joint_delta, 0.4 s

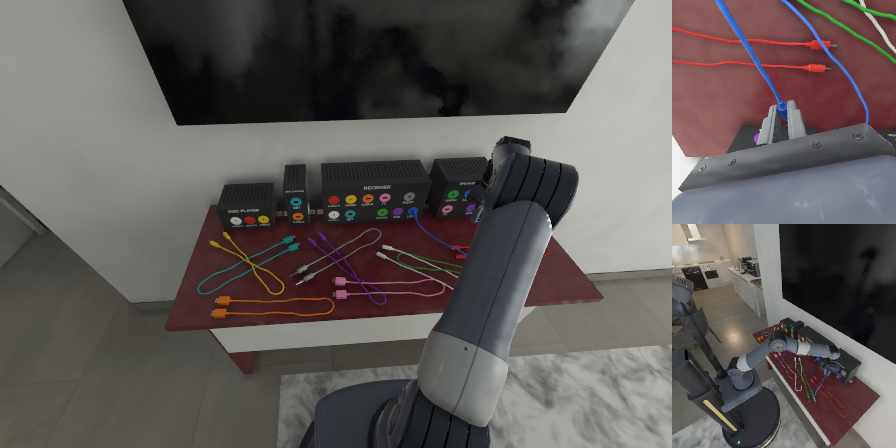R joints 34 57 46 0 76 -52, 569 -344 97, 1 -1 -100, -31 95 -1, 13. Torso joints 403. Base. Head -6 46. Camera 22 144 676, 69 -7 -72, -10 -100 0

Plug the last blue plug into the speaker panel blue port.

R564403673693275487488
